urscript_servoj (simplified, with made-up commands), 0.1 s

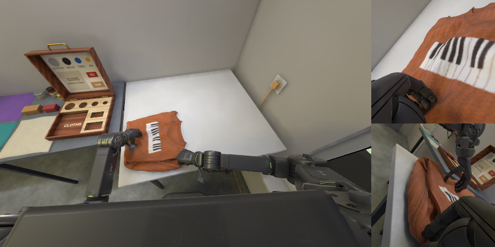R joints 29 42 -84 119 -164 36 -156, 308 6 796, 8 17 -98, 41 89 19, 0, tips 13 31 105, 21 43 106, 7 44 106, -8 33 52, -17 33 47. L joints -6 16 2 109 -155 66 167, 448 251 795, 1 0 -100, -97 26 -1, 48, tips 13 -10 104, 18 -70 105, 3 -70 105, -11 -64 102, -24 -65 92. Torso joints 771. Base. Head -3 56. Camera 122 -4 1429, 56 -3 -83, -5 -100 0
right: servoj([0.5126, 0.7250, -1.4631, 2.0755, -2.8636, 0.6304, -2.7303])
right: rq_move(255)
right: set_thumb([0.013, 0.031, 0.105])
right: set_index([0.021, 0.043, 0.106])
right: set_middle([0.007, 0.044, 0.106])
right: set_ring([-0.008, 0.033, 0.052])
right: set_little([-0.017, 0.033, 0.047])
left: servoj([-0.1132, 0.2801, 0.0429, 1.9016, -2.7089, 1.1483, 2.9152])
left: rq_move(104)
left: set_thumb([0.013, -0.010, 0.104])
left: set_index([0.018, -0.070, 0.105])
left: set_middle([0.003, -0.070, 0.105])
left: set_ring([-0.011, -0.064, 0.102])
left: set_little([-0.024, -0.065, 0.092])
set_torso([0.771])
set_base([0.000, 0.000, 0.0000])
set_head([-0.0520, 0.9799])

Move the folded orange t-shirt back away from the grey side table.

right: servoj([0.5070, 0.7454, -1.4561, 2.0912, -2.8680, 0.6150, -2.7259])
right: set_thumb([0.014, 0.050, 0.098])
right: set_index([0.018, 0.033, 0.102])
right: set_middle([0.005, 0.035, 0.101])
right: set_ring([-0.008, 0.033, 0.050])
right: set_little([-0.017, 0.033, 0.046])
left: servoj([-0.1150, 0.2787, 0.0419, 1.8894, -2.7096, 1.1405, 2.9120])
left: rq_move(109)
left: set_thumb([0.014, -0.010, 0.105])
left: set_index([0.018, -0.069, 0.106])
left: set_middle([0.003, -0.068, 0.105])
left: set_little([-0.023, -0.066, 0.092])
set_base([0.000, 0.000, 0.0004])
